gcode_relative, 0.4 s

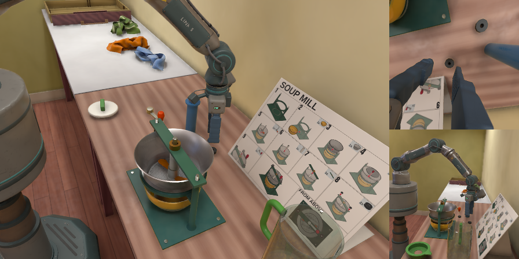R 515 -484 865, 2 -3 -100, 79 61 0, 45. Camera -125 -855 1413, 66 45 -60, 61 -79 8

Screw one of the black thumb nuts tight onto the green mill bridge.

G91 G1 X8.3 Y-3.2 Z-26.1 A1.5 B1.2 C-4.6 S44.7
